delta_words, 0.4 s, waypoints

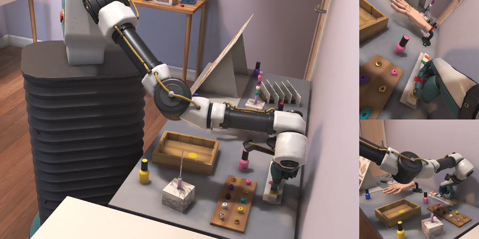R 326 740 943, 0 100 2, 31 -2 95, 4, tips 18 33 107, 19 59 108, 6 43 68, -10 40 60, -21 40 54. Camera 761, 4 50 87, 100 -7 0

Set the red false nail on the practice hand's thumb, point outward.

R left 3 up 42 away 15 tipaway 0 close 4t501503498i501495498m500500497r500500498l500501498
